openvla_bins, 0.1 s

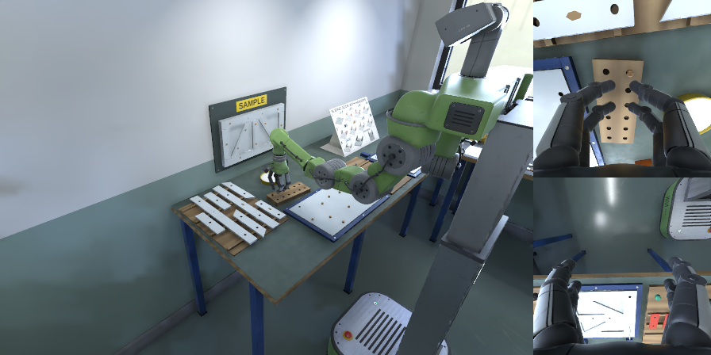R 913 -87 1472, 0 86 51, -73 35 -59, 126, tips 18 -74 147, 18 74 147, -18 74 147, -18 -74 147. L 58 48 1378, 1 87 50, -59 -40 70, 19, tips 18 17 146, 18 -18 147, -18 -17 147, -18 17 147. Base. Camera 809, 0 -86 -51

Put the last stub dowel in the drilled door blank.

128 128 128 128 128 128 255 128 128 128 128 128 128 128 128 128 128 128 128 126 129 129 128 128 128 38 128 128 128 128 128 128 128 128 128 128 128 128 128 128 128
